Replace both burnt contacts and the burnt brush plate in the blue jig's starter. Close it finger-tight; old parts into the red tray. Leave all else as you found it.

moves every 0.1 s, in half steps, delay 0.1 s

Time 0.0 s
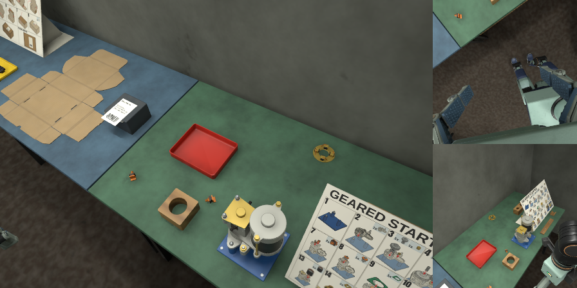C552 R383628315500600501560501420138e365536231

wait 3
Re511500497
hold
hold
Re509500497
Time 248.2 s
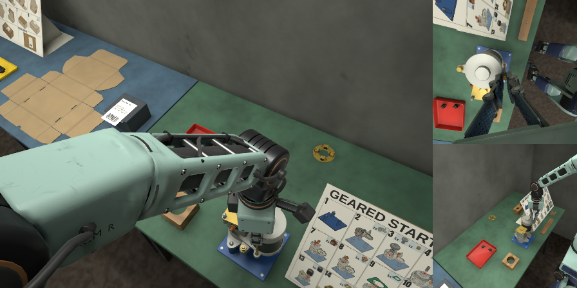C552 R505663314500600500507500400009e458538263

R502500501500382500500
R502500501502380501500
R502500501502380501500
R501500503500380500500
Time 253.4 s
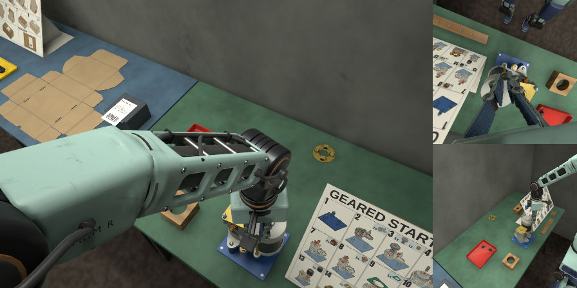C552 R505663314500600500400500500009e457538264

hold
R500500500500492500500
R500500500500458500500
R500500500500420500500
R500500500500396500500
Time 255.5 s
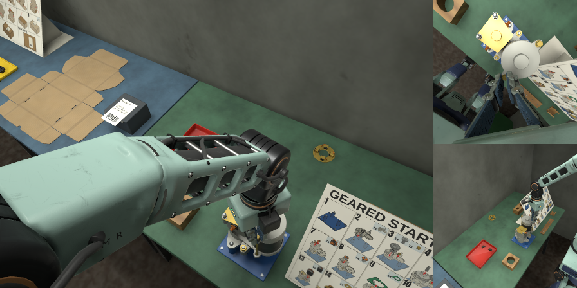C552 R505662313500600500587500550009e459538261

R499498502502380501500
R499498502502380501500
R499498502500382500500
R499498502500388500500
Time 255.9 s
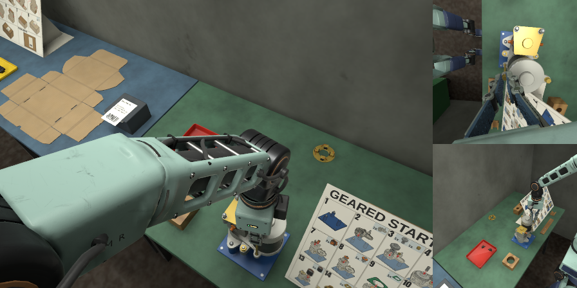C552 R505662314500600500517500599009e460538261

R500498500501402503500
R500498500501442503500
R500498500500478500500
hold
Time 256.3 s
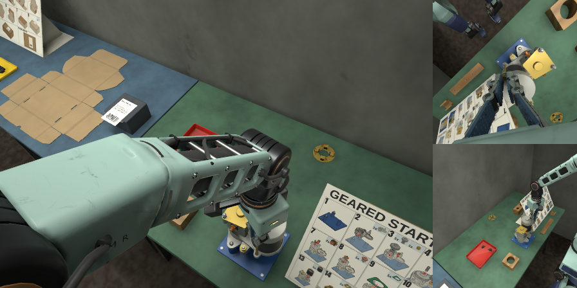C552 R505662314500600500450500587009e460538261

hold
hold
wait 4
R500498500500500500507
hold
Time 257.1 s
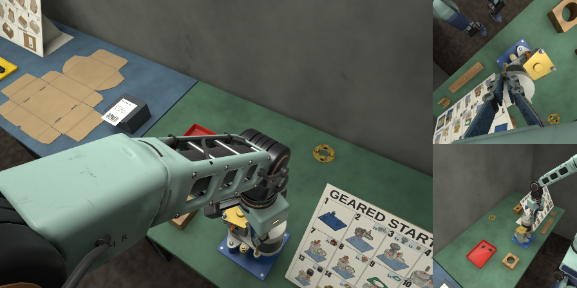C552 R505662314500600500450500586010e460538261

hold
hold
R500500500500522500500
R500500500500562500500
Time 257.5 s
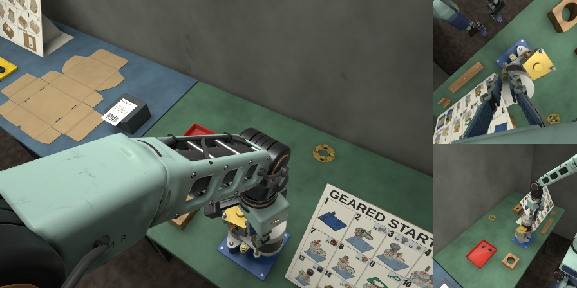C552 R505662314500600500455500590016e460538261

R500500500500594500500
R500500500498612499500
R498500499498616499500
R500500500499618497500
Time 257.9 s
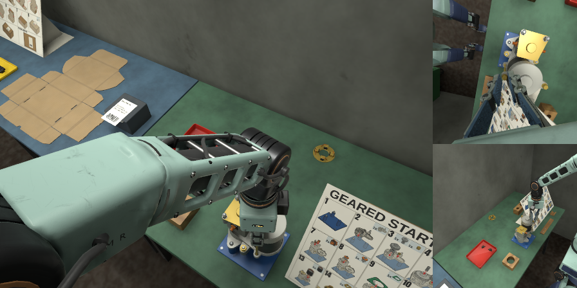C552 R505662314500600500521500598016e460538261

R500500500501618498500
R500500500500620500500
R500500500500620500500
R500500500498620499500
